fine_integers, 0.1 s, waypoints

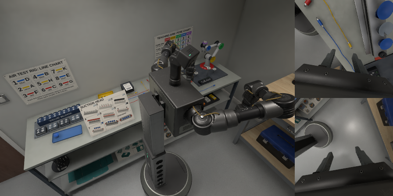R 514 -182 257, 0 0 -100, 94 -33 0, 70. L 477 424 128, 0 0 -100, 66 76 0, 53. Base. Camera -364 -657 1248, 24 68 -69, 91 -40 -7
51364,-18199,25697,-25640,-18153,-25,7016,47740,42426,12767,10982,29432,-80,5316,0,0,0

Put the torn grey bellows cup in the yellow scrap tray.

51353,-18257,25726,-25757,-17986,-68,7016,47627,48401,12944,8770,30163,-83,5316,-33,0,-11
